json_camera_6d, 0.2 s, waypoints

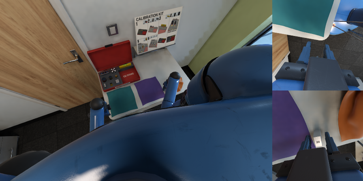R 295 -16 919, 0 41 91, 98 -17 7, 44. L -226 170 749, 0 41 91, 37 85 -38, 40. Base. Head -22 66. Camera 864, 0 -41 -91
{"right": {"position": [0.295, -0.016, 0.919], "rotation": [-0.185, -0.898, 0.399, 0.983, -0.170, 0.072], "gripper": 0.044}, "left": {"position": [-0.226, 0.170, 0.749], "rotation": [0.927, -0.341, 0.153, 0.374, 0.847, -0.378], "gripper": 0.040}, "base": [0.000, 0.000, 0.000], "head": [-0.384, 1.152]}

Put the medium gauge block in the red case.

{"right": {"position": [0.295, -0.016, 0.919], "rotation": [-0.185, -0.898, 0.399, 0.983, -0.170, 0.072], "gripper": 0.013}, "left": {"position": [-0.226, 0.170, 0.749], "rotation": [0.927, -0.343, 0.151, 0.374, 0.847, -0.378], "gripper": 0.040}, "base": [0.000, 0.000, 0.000], "head": [-0.384, 1.151]}
